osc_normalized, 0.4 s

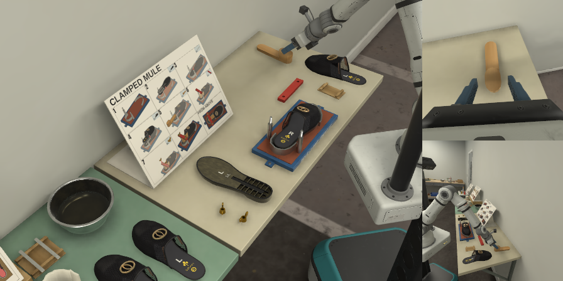R 645 251 68, 53 40 -75, 60 -80 0, 62. Base. Camera -956 851 1156, 72 -13 -68, -18 -98 0

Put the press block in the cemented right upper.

[0.078, 0.061, -0.195, 0.000, 0.000, 0.000, -0.12, 0.000, 0.000, 0.000]
